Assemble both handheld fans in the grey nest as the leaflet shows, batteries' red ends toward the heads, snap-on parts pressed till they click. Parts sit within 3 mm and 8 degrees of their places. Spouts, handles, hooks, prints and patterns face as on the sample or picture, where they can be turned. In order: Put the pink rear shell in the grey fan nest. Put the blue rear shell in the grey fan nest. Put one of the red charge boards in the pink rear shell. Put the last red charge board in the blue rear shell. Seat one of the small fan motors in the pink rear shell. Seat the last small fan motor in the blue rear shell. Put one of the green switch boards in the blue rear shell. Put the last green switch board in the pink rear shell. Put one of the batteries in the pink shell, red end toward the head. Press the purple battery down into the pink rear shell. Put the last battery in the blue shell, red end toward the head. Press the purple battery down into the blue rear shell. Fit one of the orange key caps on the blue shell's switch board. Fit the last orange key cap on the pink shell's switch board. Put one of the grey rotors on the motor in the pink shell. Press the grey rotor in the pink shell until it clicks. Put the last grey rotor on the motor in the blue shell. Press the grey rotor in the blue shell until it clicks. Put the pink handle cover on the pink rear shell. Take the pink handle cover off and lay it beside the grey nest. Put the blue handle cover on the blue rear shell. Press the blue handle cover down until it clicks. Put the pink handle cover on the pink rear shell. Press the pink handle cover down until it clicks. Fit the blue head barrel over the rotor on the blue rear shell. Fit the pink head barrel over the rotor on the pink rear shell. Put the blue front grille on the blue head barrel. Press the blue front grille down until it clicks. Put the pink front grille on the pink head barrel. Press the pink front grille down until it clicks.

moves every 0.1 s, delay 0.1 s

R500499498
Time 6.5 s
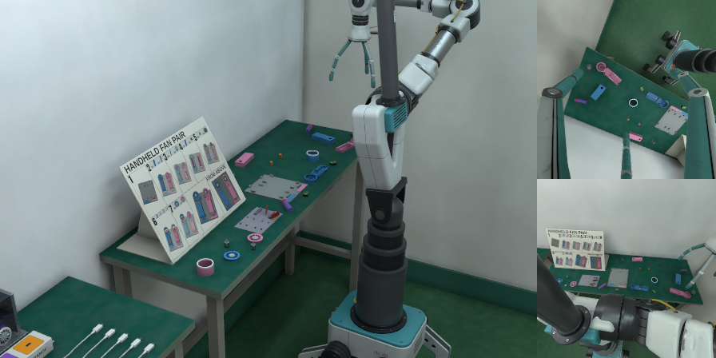C526 R581697857500600500450500414175t500404700i583548700m417548700e665629825

R501501499500498500500t500506500i495497500m505497500
R501504501500495500500t500512500i490494500m510494500
R502513506500488500500t500511500i490494500m510494500
R503525511500479500500t500511500i491495500m509495500
R505537517500469500500t500511500i490495500m510495500
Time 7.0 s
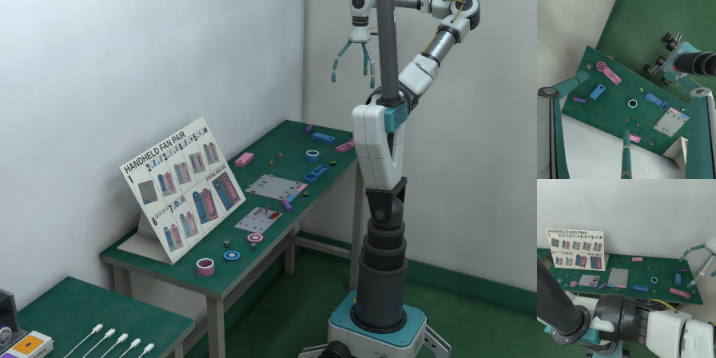C526 R581698858500600500454500411156t500415700i573542700m427542700e665630826

R506547522500461500500t500511500i491495500m509495500
R506553524501455500500t500511500i491495500m509495500
R506556525501453500500t500511500i491494500m509494500
R507557526501452500500t500511500i491494500m509494500
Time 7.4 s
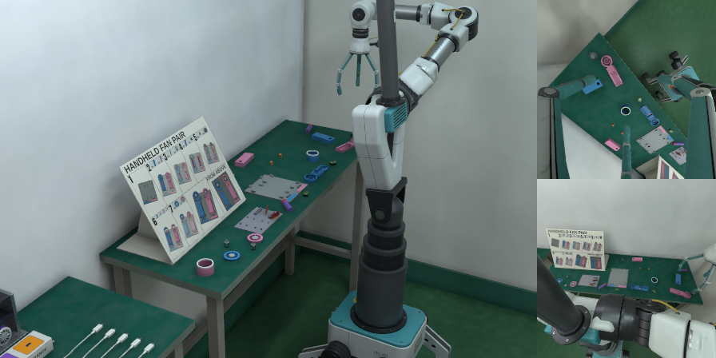C526 R583715866500600499499499400125t500432700i560535700m440535700e668646838

R507557526501451500500t500511500i490494500m510494500
R507558526501451500500t500511500i490495500m510495500
R507558526501451500500t500511500i490495500m510495500
R507557526501451500500t500512500i490494500m510494500
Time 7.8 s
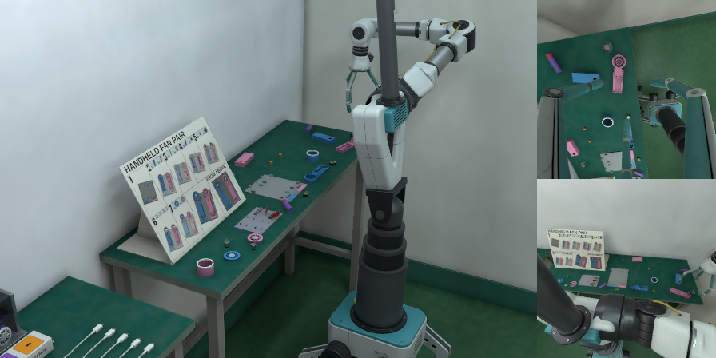C526 R586734875500600500551500414095t500447700i547527700m453527700e669657843

R507557526501451500500t500512500i490494500m510494500
R507554525501454500500t500512500i490494500m510494500
R507550522501458500500t500505500i490495500m510494500
R506539518501466500500t500505500i495497500m505497500
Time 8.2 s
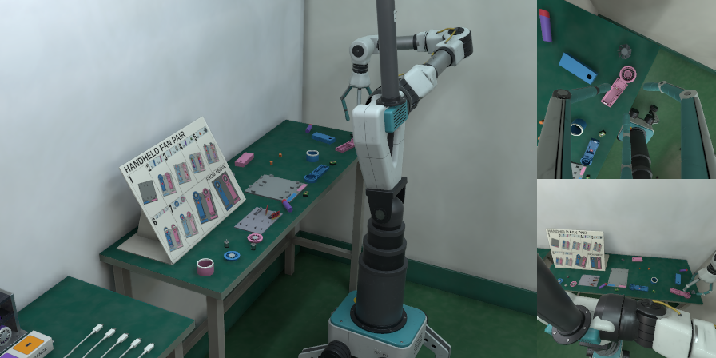C526 R588753884500600500588500452064t500463700i534520700m466520700e667663847

R504527512501476500500t500503499i498499499m502499499
R502517506501485500500t500509498i493496498m507496498
R501510502t500501500i499499500m501499500
R500506500t500498501
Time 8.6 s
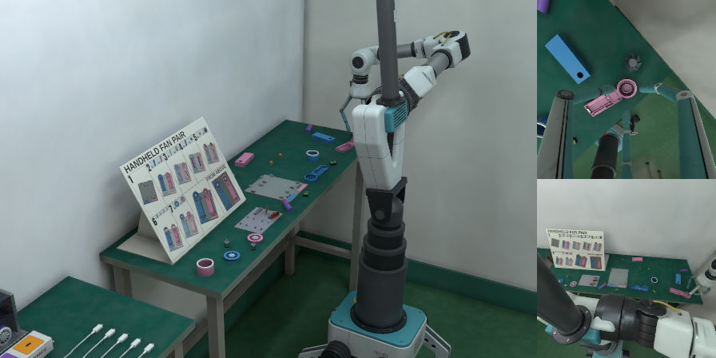C526 R589763888500600500597500477048t500470698i527516698m473515698e666665849

hold
Rm499501500
hold
hold
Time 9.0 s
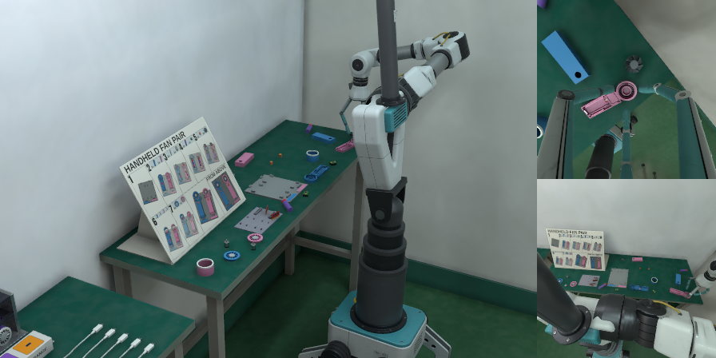C526 R589764888500600500598500479054t500467700i529517700m471517699e666666849

hold
hold
R501498498
R501497498
hold
hold
R500498498
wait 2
R500502499
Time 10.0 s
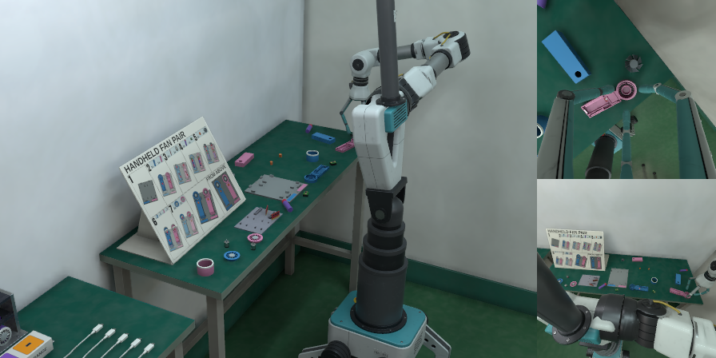C526 R589763888500600500598500479054t500467700i529517700m471517699e666665849

R500507499
R500515499
R500520499
R500519499
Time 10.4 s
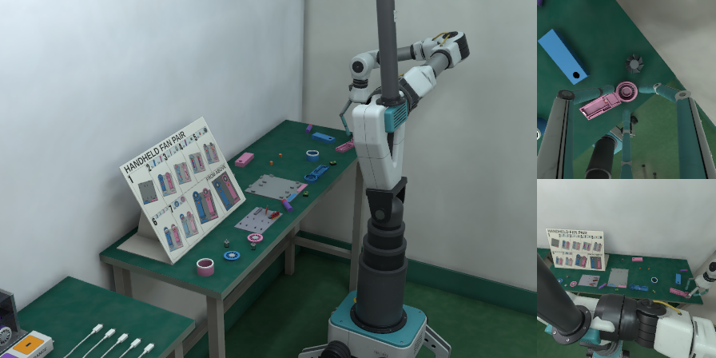C526 R589768888500600500598500479054t500467700i529517700m471517699e665666850

R500515500500500500500
R500509499
hold
hold
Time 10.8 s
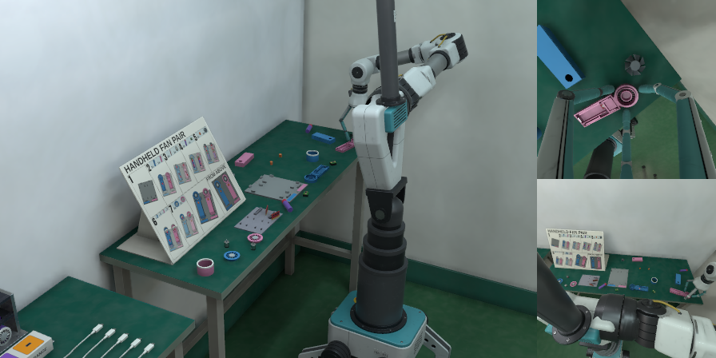C526 R589772888500600500598500479054t500467700i529517700m471517699e664667851

Rt500503500i498499500m502499500
Rt500505500i496498500m504498500
Rt500505500i496498500m504498500
Rt500505500i496498500m504498500
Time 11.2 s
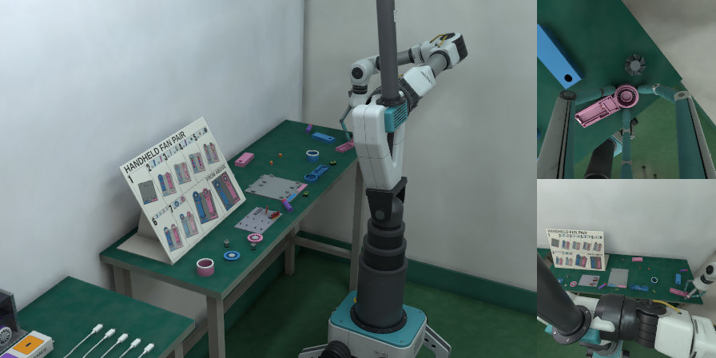C526 R589772888500600500598500479046t500471700i526515700m474515699e664667851

Rt500501500i500499500m504497500
Rt500501500i499499500m500499500
Rt500506498i493496498m505497498
Rt500511497i487493497m510494497
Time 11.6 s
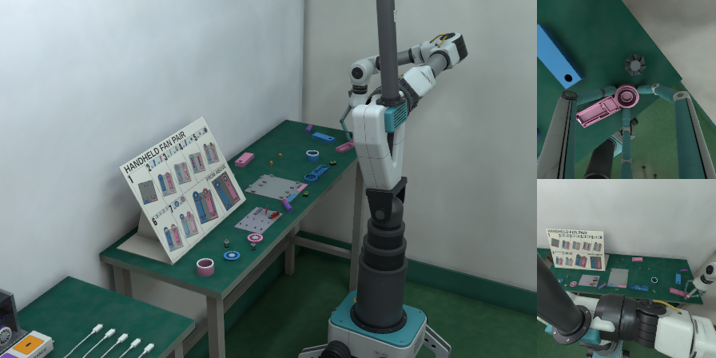C526 R589772888500600500598500479044t500472700i525515700m475514699e664667851

Rt500511497i487492496m512493496
Rm512493497
hold
hold
R500494498m513493497
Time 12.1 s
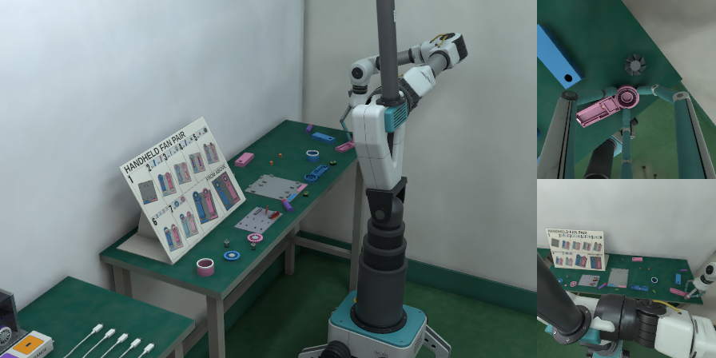C526 R589772888500600500598500479042t500474699i524515699m476514699e664667851

R499488498500499500500
R495477494500497500500
R490469489500494500500e501501499
R481468480500489500500e500505502
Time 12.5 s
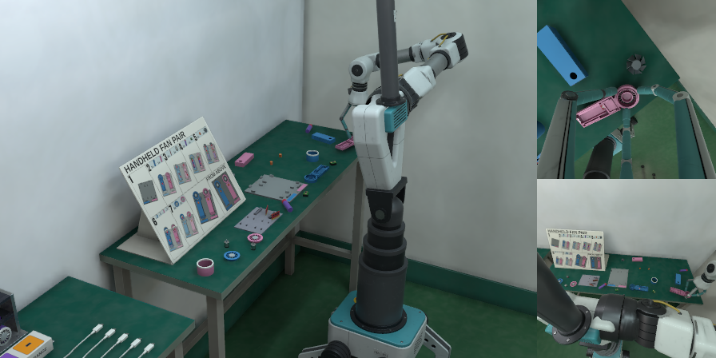C526 R588766887500600500598500481042t500474699i524515699m476514699e665667850

R474473473500485500500
R466483466500481500500
R463491462500478500500
R460496460500477500500
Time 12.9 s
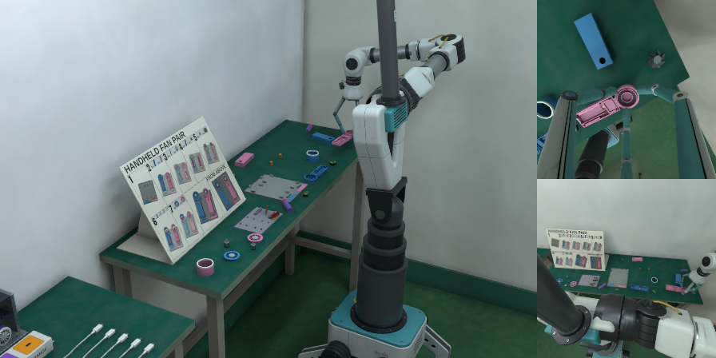C526 R578760878500600500600500501042t500474699i524515699m476514699e662671854

R460498459500476500500
R460499459500476500500
R459499458500476501500
R459499459500476501500
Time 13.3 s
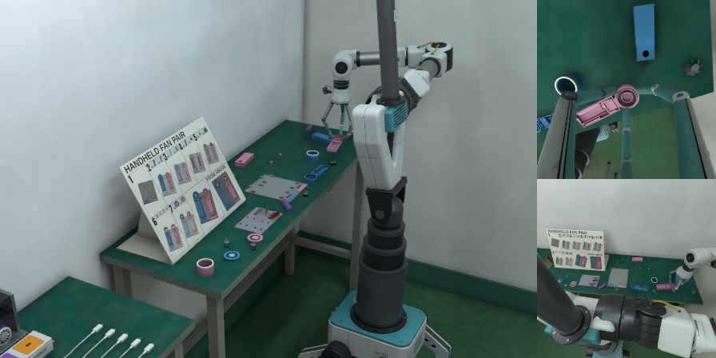C526 R566760866500600500597500524042t500474699i524515699m476514699e656678859

R459499459500476501500
R460499459500476500500
R459499459500477500500
R459499459501477500500
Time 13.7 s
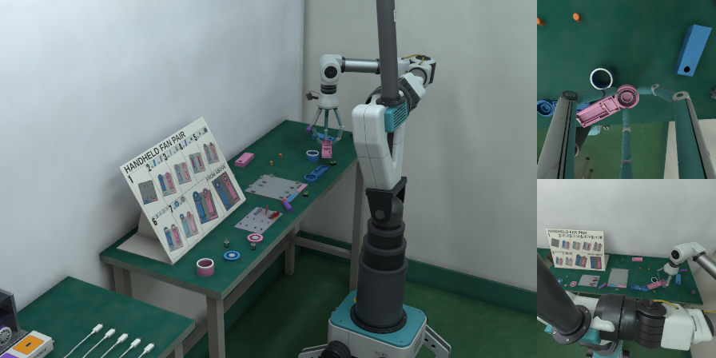C526 R551760852499600500585500552042t500474699i524515699m476514699e638697868

R459499458501476500500e442538511
R460499458501476500500t500509498m513494496
R460499458500476500500
R459499459500477500500e440518502
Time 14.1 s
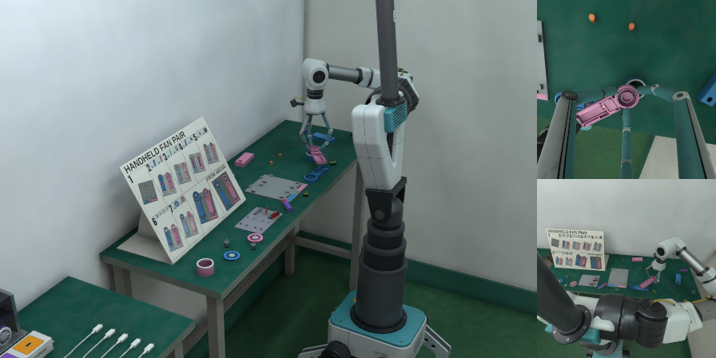C526 R539760841499600501571500571042t500474699i525515699m476514699e623707871

R459499459500477500500e441506501
R459498459501476501500e443495500
R460499458501476501500e444489499
R460499459500476501500e445484496
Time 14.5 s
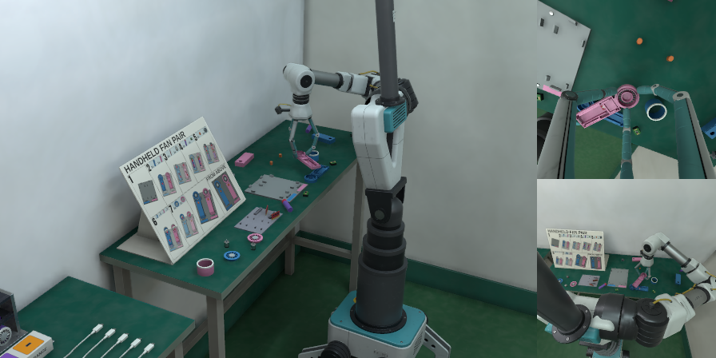C526 R524761826499600501546499589042t500474699i525514699m476514699e597710871

R460499459500476500500e445487493
R460499459500476500500e445489489
R461499459500476500500e446488487
R461500460501477501500i487494496e449489485
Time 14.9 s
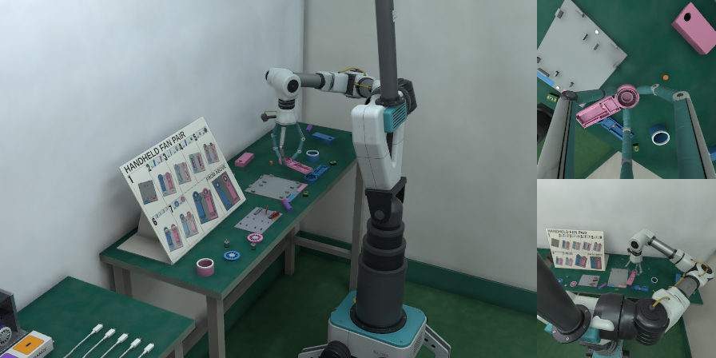C526 R511761813499600501521499598042t500474699i525514699m476514699e577706868

R463501462501479501500
R469505468500482501500
R476510475500486500500
R485512484500491500500
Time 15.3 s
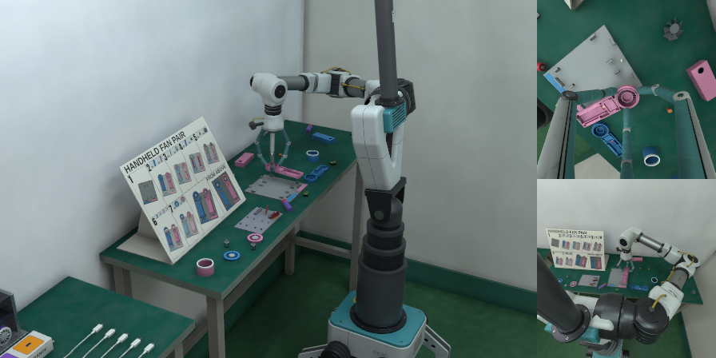C526 R500762803499600501501499600042t500474699i525515699m476515699e565704864

R493511490500495500500
R498508495
R500504497500499501500
R500502499
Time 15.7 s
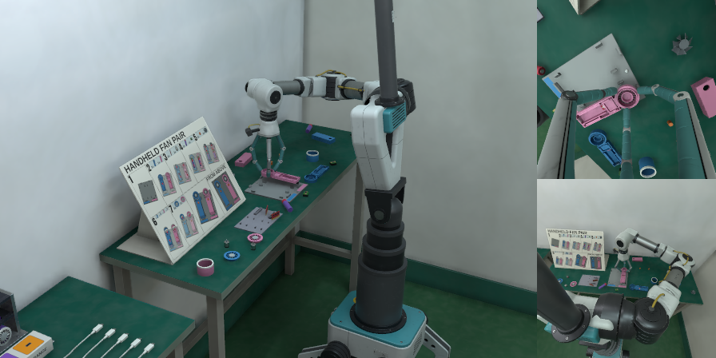C526 R498766800499600501495499600042t500474699i525515699m476515699e561706861

hold
R500500499
R500500499
hold
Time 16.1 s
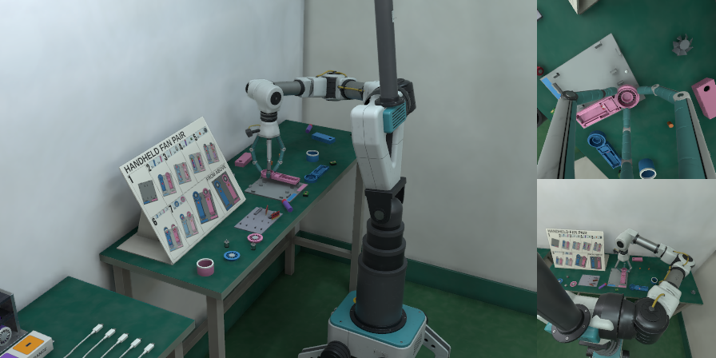C526 R498766801498600501495499600042t500474699i525515699m476515699e561706861

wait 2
R501500498500500499500
R501501499500501499500
R501502499
R501503499
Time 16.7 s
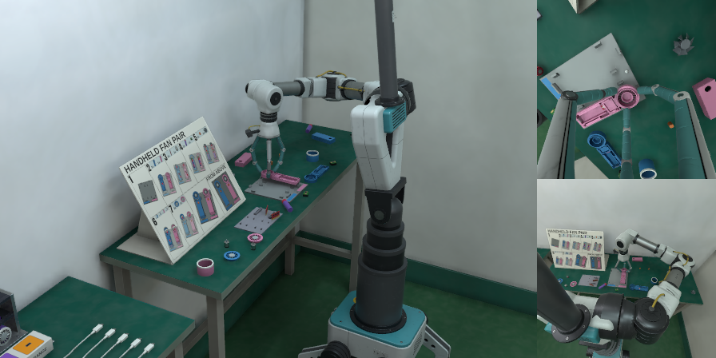C526 R498767801499600501495499600042t500474699i525515699m476515699e561707861

R501504499
R501506499
R501506499
R501505499
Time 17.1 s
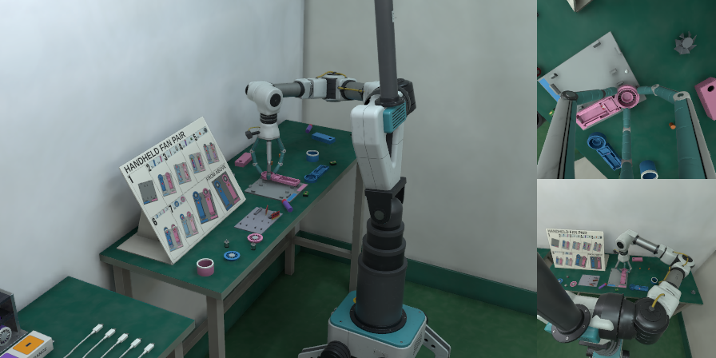C526 R498769801499600501496499600042t500474699i525515699m476515699e561708861

hold
hold
hold
R500499498
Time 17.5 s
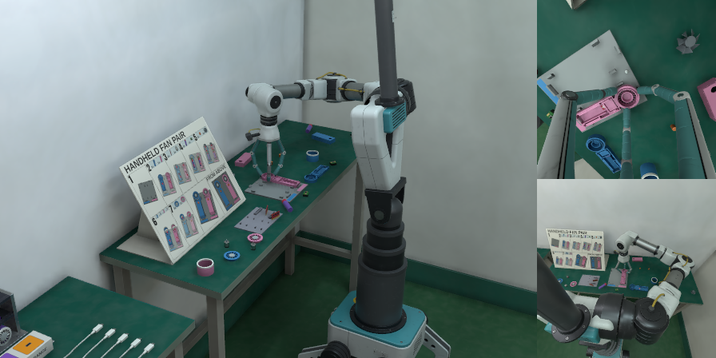C526 R498770801499600501496499600042t500474699i525515699m476515699e561708861

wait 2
Rt500504499i493496498m506496498
Rt500501500i500500501m500500501
Rt500499500i501500500m499501500
Rt500498500i501501500m499501500
Rt500498500i502501499m499501499
